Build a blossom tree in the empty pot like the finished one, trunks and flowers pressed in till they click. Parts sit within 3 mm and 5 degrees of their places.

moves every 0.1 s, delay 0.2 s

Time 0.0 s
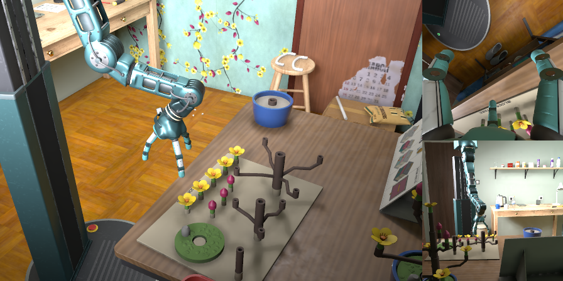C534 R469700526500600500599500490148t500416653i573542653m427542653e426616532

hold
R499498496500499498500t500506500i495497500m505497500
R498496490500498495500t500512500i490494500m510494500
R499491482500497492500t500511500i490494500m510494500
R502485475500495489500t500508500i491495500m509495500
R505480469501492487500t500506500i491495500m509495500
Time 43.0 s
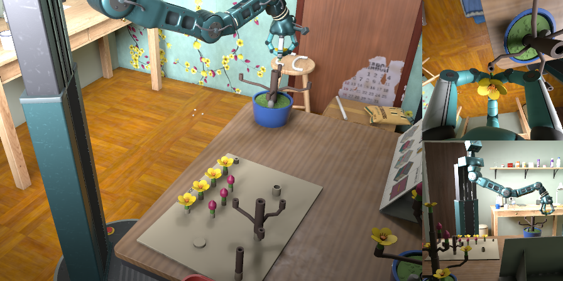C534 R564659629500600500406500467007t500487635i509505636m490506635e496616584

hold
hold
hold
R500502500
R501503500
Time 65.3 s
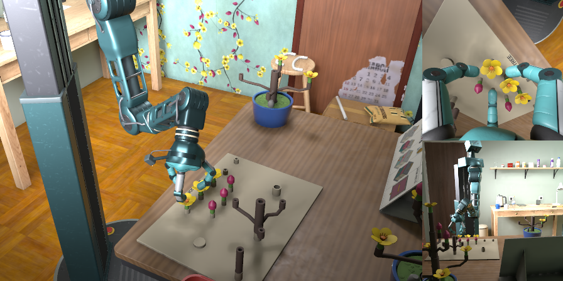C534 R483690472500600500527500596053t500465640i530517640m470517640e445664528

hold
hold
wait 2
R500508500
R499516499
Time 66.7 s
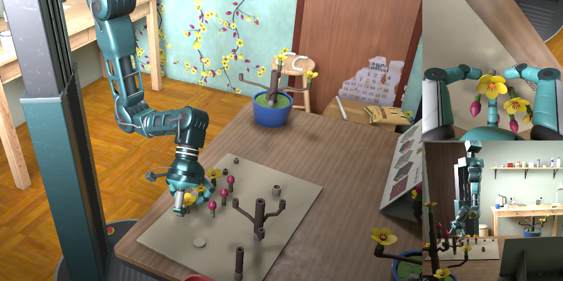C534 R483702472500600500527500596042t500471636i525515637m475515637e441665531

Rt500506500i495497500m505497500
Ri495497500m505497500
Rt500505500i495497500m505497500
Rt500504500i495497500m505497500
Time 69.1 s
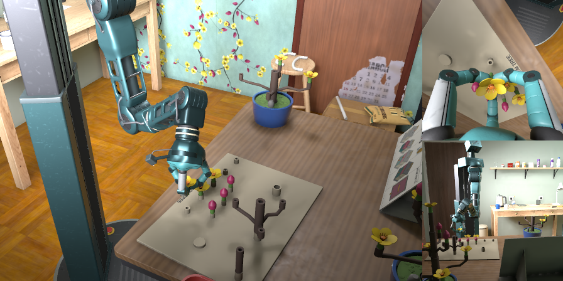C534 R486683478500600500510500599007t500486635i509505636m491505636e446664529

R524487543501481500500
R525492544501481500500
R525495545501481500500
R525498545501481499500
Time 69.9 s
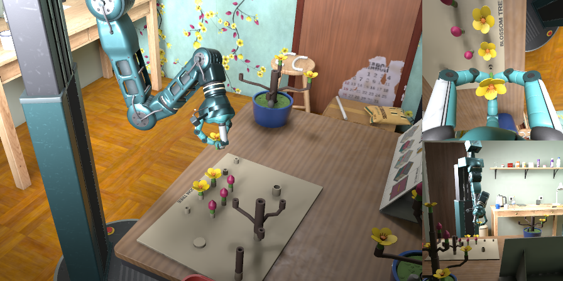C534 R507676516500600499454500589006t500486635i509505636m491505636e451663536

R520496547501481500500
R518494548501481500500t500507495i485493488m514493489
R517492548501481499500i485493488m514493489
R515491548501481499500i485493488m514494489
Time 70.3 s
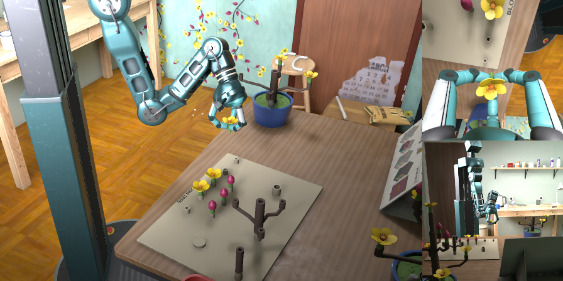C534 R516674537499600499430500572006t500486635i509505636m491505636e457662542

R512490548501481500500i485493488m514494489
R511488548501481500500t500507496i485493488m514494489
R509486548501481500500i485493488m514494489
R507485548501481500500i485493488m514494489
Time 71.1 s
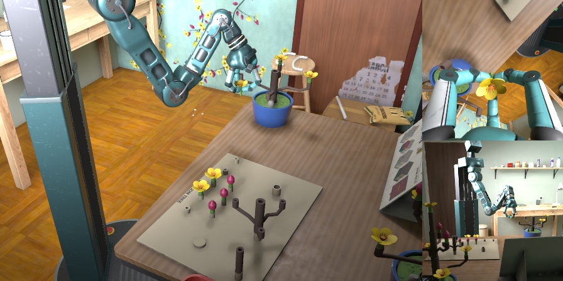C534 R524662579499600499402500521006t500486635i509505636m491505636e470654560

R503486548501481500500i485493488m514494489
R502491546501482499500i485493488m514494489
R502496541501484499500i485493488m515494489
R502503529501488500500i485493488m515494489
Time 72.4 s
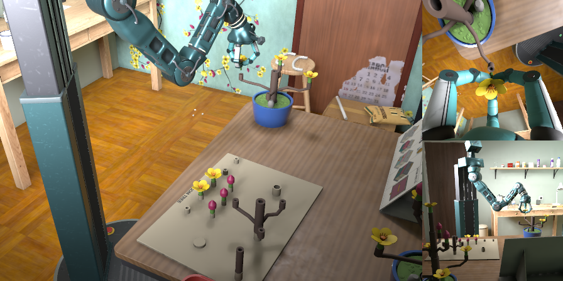C534 R526659609500600500402500480006t500486635i509505637m491505636e473647573

Ri484494488m515495489
Ri484494487m515495488
R500501500i484494487m515495488
R500502500i484494487m515495488
R500504500i484494487m515495488
R500505500i484494487m515495488
R500505500i484494487m515495488
R500504500i484494487m515495488
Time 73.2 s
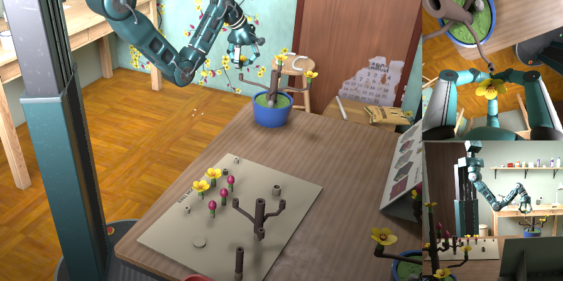C534 R526661609500600500402500480006t500486635i509505636m491505636e473647573

R501504500i484494487m515495488
R500505500i484494487m515495488
R500506499i484494487m515495488
R500505499t500506496i484494487m515495488
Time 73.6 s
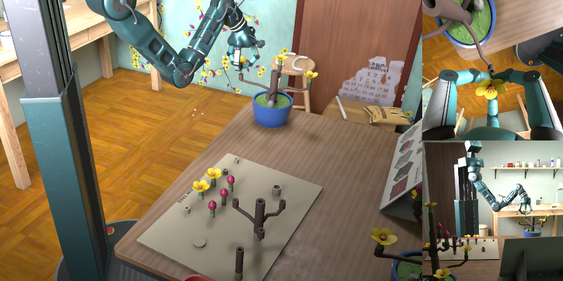C534 R526663609500600500402500480006t500486635i509505636m491505636e472648572

R500505500i484494487m515495488
R500505500i484494487m515495488
R500505500i484494487m515495488
R500505500i484494487m515495488
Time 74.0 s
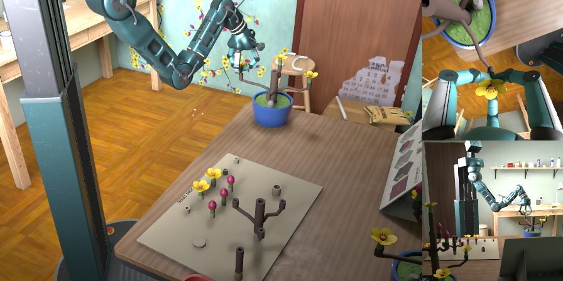C534 R526665609500600500402500480006t500486635i509505636m491505636e471649571

R500505500i484494487m515495488
R500505500i484494487m515495488
R500507500i485494488m515495488
R500509500i485494488m515495488
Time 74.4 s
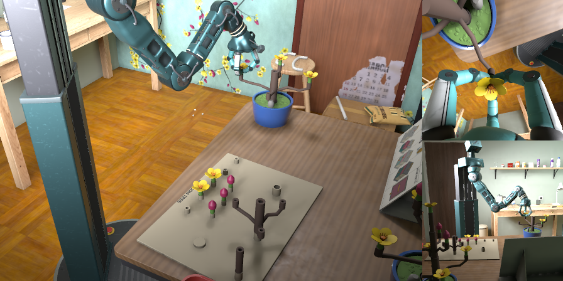C534 R526666609500600500402500480007t500485635i509505636m491505636e470650571

R501500500i485494488m515495488
R500500500i485494489m515495489
Ri485494488m515495489
Ri484494488m515495489
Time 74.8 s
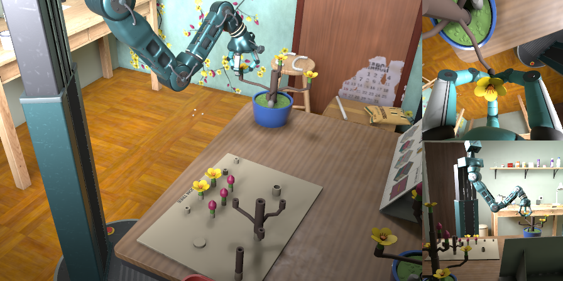C534 R526667609500600500402500480007t500485635i509505636m491505636e470650571

Ri484494488m516495488
Ri485494488m516495488
Ri485494488m516495488
R500499500i484494488m516495488
R500498500i484494488m516495489
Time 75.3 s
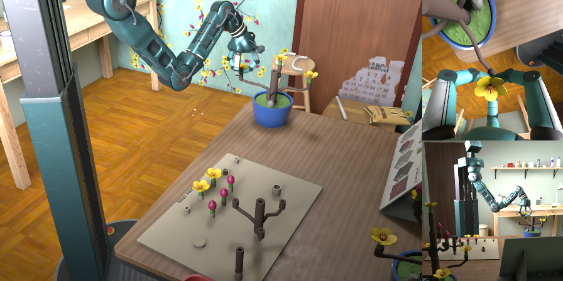C534 R526667609500600500402500480007t500485635i509505636m491505636e470650571

Ri484494488m516495488
Ri484494487m516495488
Ri484494487m516495488
Ri484494487m516495488
Rt500505498i489496492m512496492
Rt500502499i496499498m504499498
Rt500499500i501500500m499500500
Rt500499500i501501500m499501500
Rt500498499i502501499m498501499
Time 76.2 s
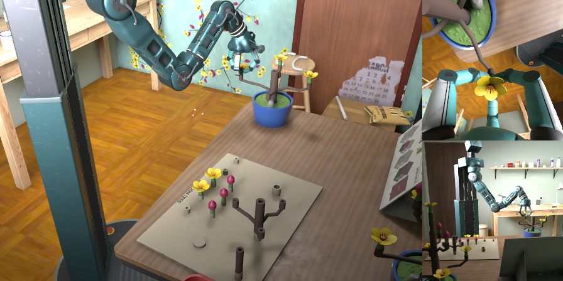C534 R526666609500600500402500480008t500484636i509505637m490506637e471649571

Rt500498499i502501499m498501499
Rt500494500i507504500m493504500
Rt500489501i512507500m489506500
Rt500486503i515509500m486508500
Rt500488505i514508503m487508503
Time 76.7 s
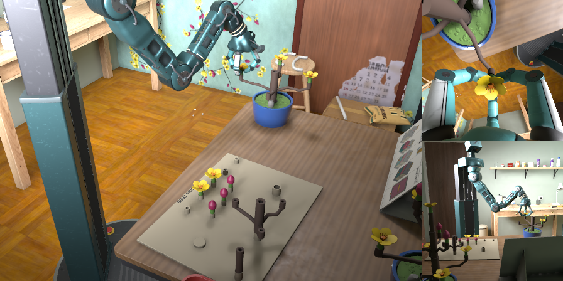C534 R526666609500600500402500480020t500479636i514508636m485509636e471649571

Rt500493503
Rt500498501
hold
hold
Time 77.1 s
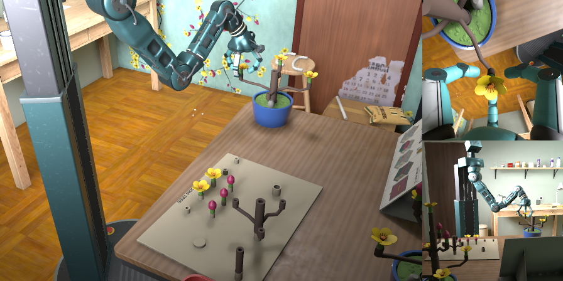C534 R526666609500600500402500480052t500465640i529517639m471517639e471649571

R499499500
R499494500e500495500
R500487500e500487500
R500480500e501480500
R500475500e502477501
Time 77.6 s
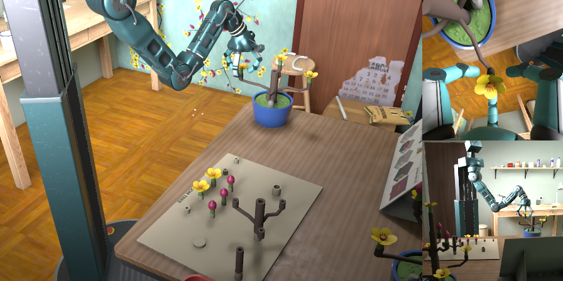C534 R526664609500600500402500480053t500465640i530517639m470517639e471647571

R500474500e502477501
R500478500e500479500
R500481500e500480499
R500481500e500480499
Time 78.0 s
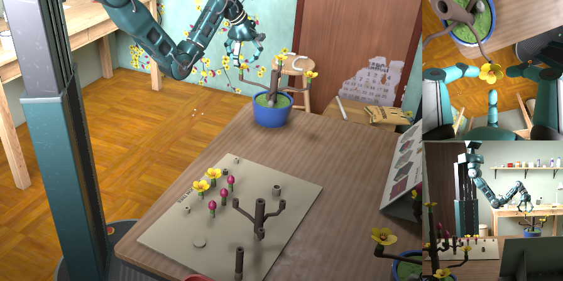C534 R526654609500600500402500480053t500465640i530517639m470517639e471637571

R500484500e498481498
R500491500e498488498
hold
hold
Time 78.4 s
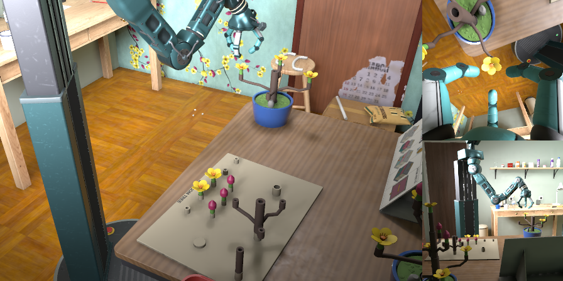C534 R526646609500600500402500480053t500465640i530517639m470517639e471629571

hold
hold
R498497494500503500500
R496494486500507500500
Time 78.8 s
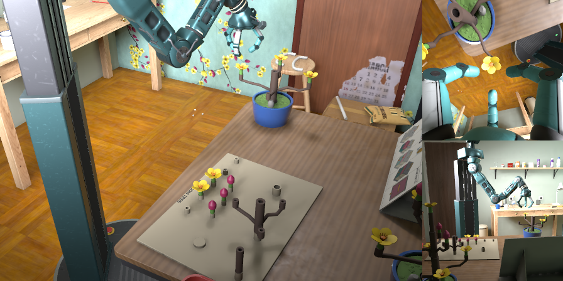C534 R526646609500600500402500480053t500465640i530517639m470517639e471630571

R494497476500511500500
R492501468500514500500
R490505462500516500500
R489507459499518500500
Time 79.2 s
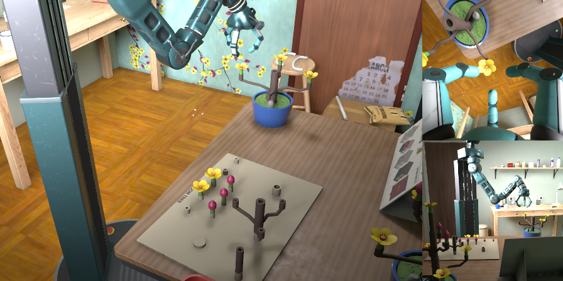C534 R524645602500600500400500492053t500465640i530517639m470517639e469632567

R489509459499519501500
R489510459500518501500
R489510459500518500500
R489510459499519500500
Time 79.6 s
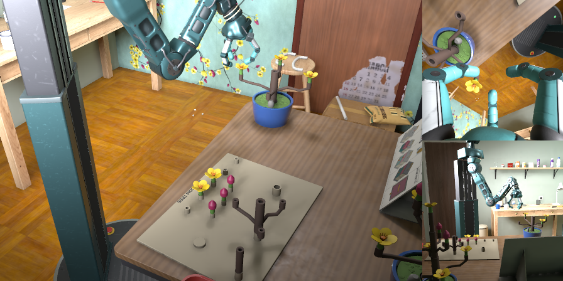C534 R519648584500600501402500519053t500465640i530517639m470517639e463637558

R488511459499519500500
R489511459499518500500
R489511459499518500500
R489512460499518501500
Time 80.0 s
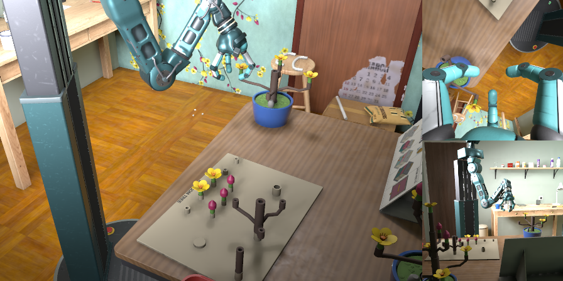C534 R514653566501600501411500546053t500465640i530517639m470517639e456642549

R489512460499519501500
R489512459500519500500
R489512460500518500500
R489513460499518500500
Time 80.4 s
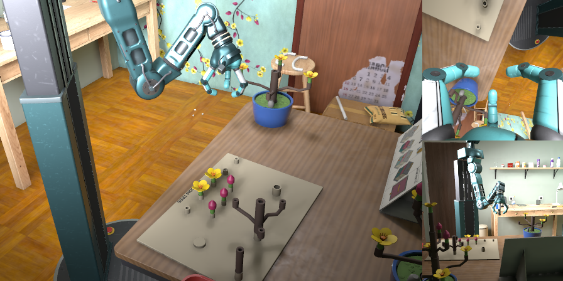C534 R509658548500600500428500569053t500465640i530517639m470517639e449644542

R490513460499518500500
R490513460499519500500
R489514460499519500500
R489514460499518500500
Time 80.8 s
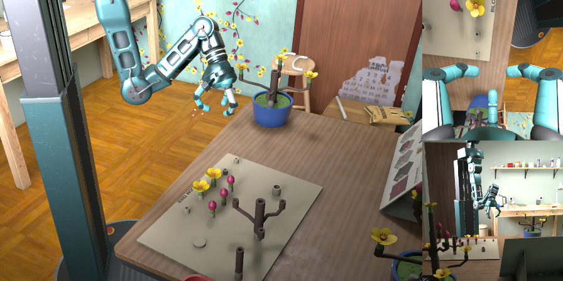C534 R504664528500600501453499588053t500465640i530517639m470517639e442645538

R489514460499518500500
R489516460499519500500
R490517461499519500500
R490517462499518500500
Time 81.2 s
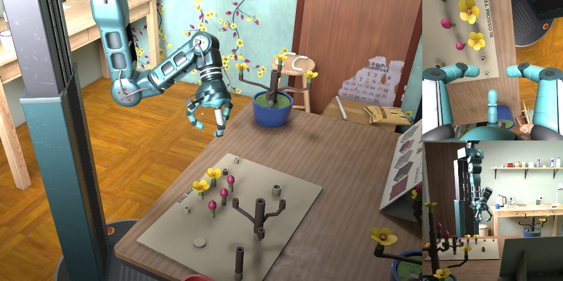C534 R499671511500600501479500598053t500465640i530517639m470517639e438645537

R490519463499518500500
R491521464500518500500
R492522468500517500500
R493522474499515500500
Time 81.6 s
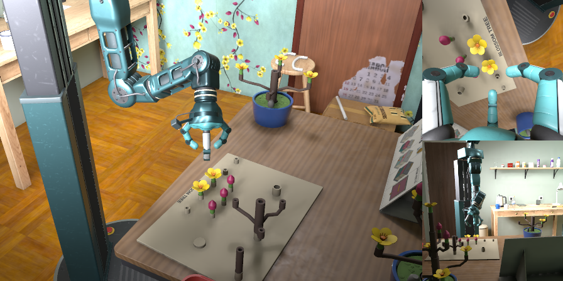C534 R495679496500600501504499600053t500465640i530517639m470517639e439645536

R496521483499512501500
R498517492499509500500
R499510497
R499505499499501500500
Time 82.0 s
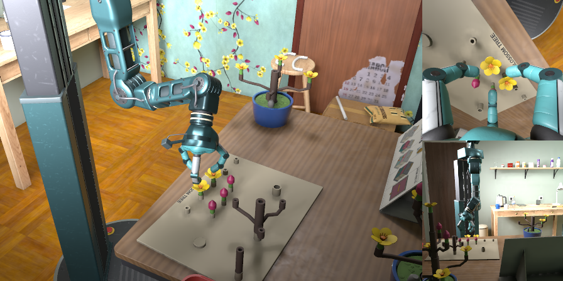C534 R492688486500600501525499597053t500465640i530517639m470517639e440645534

R500502500
hold
hold
hold
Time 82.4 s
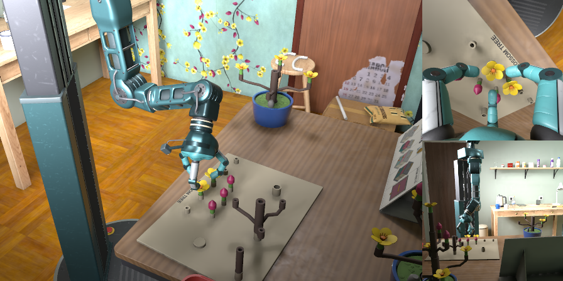C534 R492690486500600500527500596053t500465640i530517639m470517639e440645534

hold
R500508502
R500516503
R499520502
R500520501t500502497i497498497m503498497
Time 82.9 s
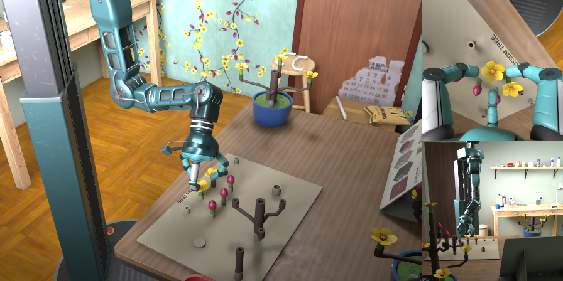C534 R492693487500600500527500596053t500465640i530517639m470517639e439645535

R500518500t500506496i495497497m505497497
R500515500t500505497
R500510500i497498499m503498499
R500505500i495497500m504497500
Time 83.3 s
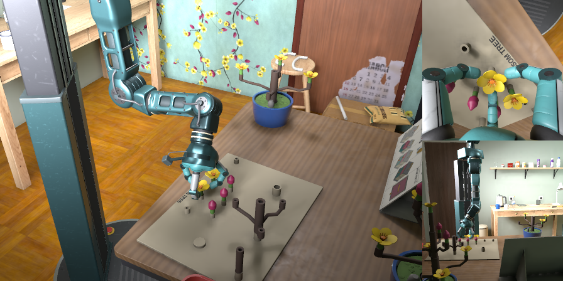C534 R492701487500600500527500596043t500470636i526515637m474515637e439645535

Rm504498500
Rt500502500i496498500m504498500
Rt500505500i495497500m504497500
Rm504498500
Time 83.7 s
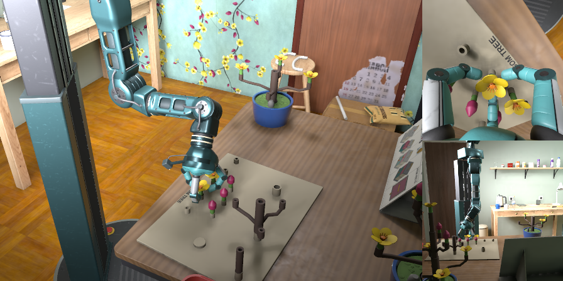C534 R492703487500600500527500596036t500471636i521512637m478513636e439645535

Rt500504500i496497500m504498500
Rt500504500i495497500m504497500
Rt500504500m504498500
Rt500504500i495497500m504497500
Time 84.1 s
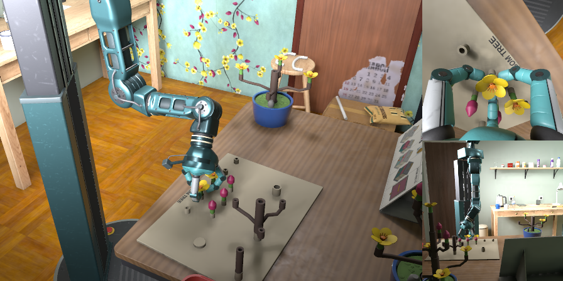C534 R492703487500600500527500596023t500478636i515509637m484509637e439645535

Rt500504500i495497500m504497500
Rt500504500i495497500m504497500
Rt500504500i495497500m504497500
Rt500505500i495497500m505497500
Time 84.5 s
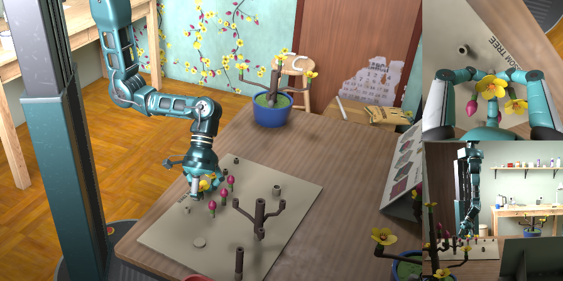C534 R492703487500600500527500596011t500483636i510506637m488507637e439645535

Rt500505500i500500499m500500499
Rt500503498i494497495m505497496
Rt500506494i489494490m510494491
Rt500509492i485491487m515492488
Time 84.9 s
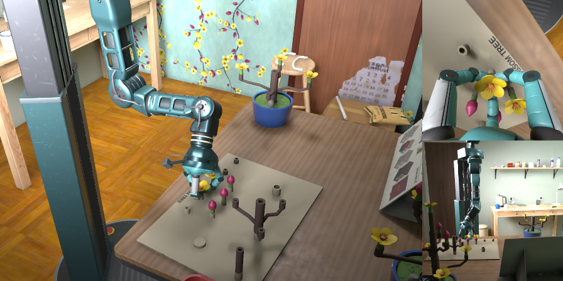C534 R492703487500600500527500596009t500485637i509505637m489506637e439645535

R500499500i486492488
R500494500t500508495i486492489
R500488500
R500480500t500504497i490495492m510495493
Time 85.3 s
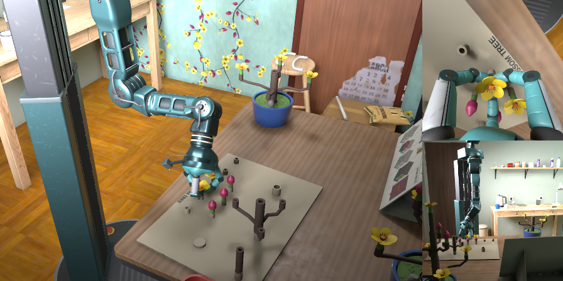C534 R492702487500600500527500596007t500486635i508505636m490506636e439645535

R501474501500499500500
R504467506500493500500m510495493
R508462513500487500500i490495493
R514463522500484501500t500505497i489495493m510495493
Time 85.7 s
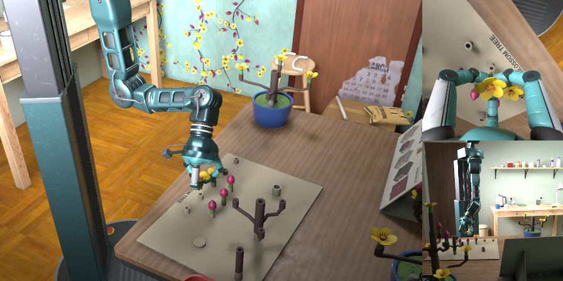C534 R493690488501600500523500597007t500486635i508505636m490506636e439645535

R519467530501482501500t500506496i488494491m511494491
R523472536501482500500t500507495i487493489m513493490
R525476538501482500500t500508495i486493489
R525479540501482500500i487493489
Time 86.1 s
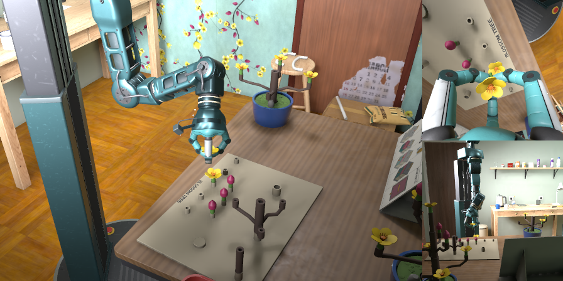C534 R501676500500600500497500600007t500486635i508505636m490506636e442645535

R526482541501482500500i487493489
R526484541500482500500
R527485542501482500500
R527486542501482500500
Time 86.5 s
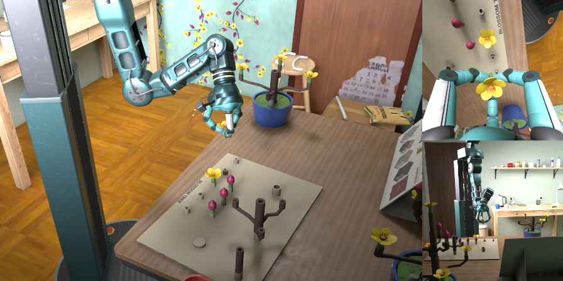C534 R513666520500600499466501594006t500486635i508505636m490506636e450644537

R527487542501482500500
R527488542501482500500
R527489542501482500500
R527489542501482499500
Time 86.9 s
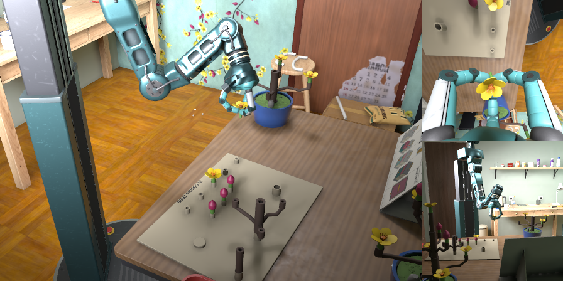C534 R524662536499600500445500583006t500486635i508505636m490506636e461641542

R527489543501482499500
R527490543500482500500
R527492543500482500500
R525496540501483499500
